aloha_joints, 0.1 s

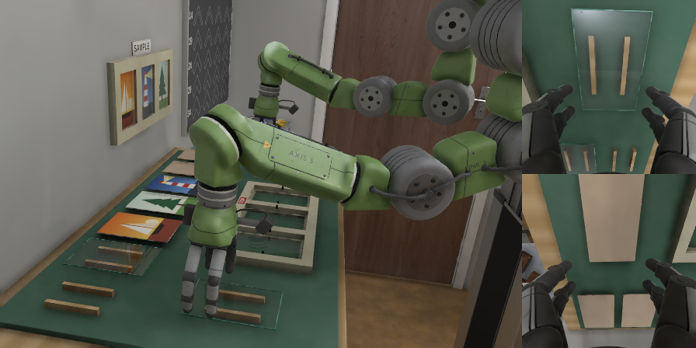R joints 22 -6 78 35 49 -130 -65, 522 -369 96, 7 0 -100, 0 100 0, 106, tips 18 -61 147, 18 61 147, -18 61 147, -18 -61 147. L joints 14 -13 68 52 50 -134 -54, 501 299 53, 3 0 -100, 1 100 0, 105, tips 18 61 147, 18 -61 147, -18 -61 146, -18 61 146. Torso joints 770. Base. Camera 352 924 489, 12 -93 -35, -99 -15 7
[0.243, -0.224, 1.191, 0.914, 0.879, -2.345, -0.950, 0.84, 0.018, 0.061, 0.147, 0.018, -0.061, 0.147, -0.018, -0.061, 0.146, -0.018, 0.061, 0.146, 0.386, -0.104, 1.368, 0.607, 0.851, -2.272, -1.127, 0.84, 0.018, -0.061, 0.147, 0.018, 0.061, 0.147, -0.018, 0.061, 0.147, -0.018, -0.061, 0.147, 0.770, 0.000, 0.000, 0.000]

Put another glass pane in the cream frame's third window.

[0.245, -0.212, 1.151, 0.920, 0.851, -2.304, -0.979, 0.84, 0.018, 0.060, 0.147, 0.018, -0.060, 0.147, -0.018, -0.061, 0.146, -0.018, 0.061, 0.146, 0.386, -0.104, 1.368, 0.607, 0.851, -2.272, -1.127, 0.84, 0.018, -0.061, 0.147, 0.018, 0.061, 0.147, -0.018, 0.061, 0.147, -0.018, -0.061, 0.147, 0.770, 0.000, 0.000, 0.000]
